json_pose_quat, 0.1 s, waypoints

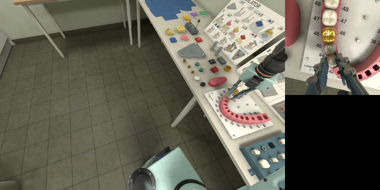R 507 222 84, 0 0 -100, 29 -96 0, 21. Base. Camera -47 192 614, 24 43 -87, 87 -49 0
{"arm": {"position": [0.507, 0.222, 0.084], "rotation": [0.000, 0.989, 0.147, -0.001], "gripper": 0.021}, "base": [0.000, 0.000, 0.000]}

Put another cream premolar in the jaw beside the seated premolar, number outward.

{"arm": {"position": [0.507, 0.222, 0.071], "rotation": [-0.002, 0.989, 0.148, 0.000], "gripper": 0.016}}
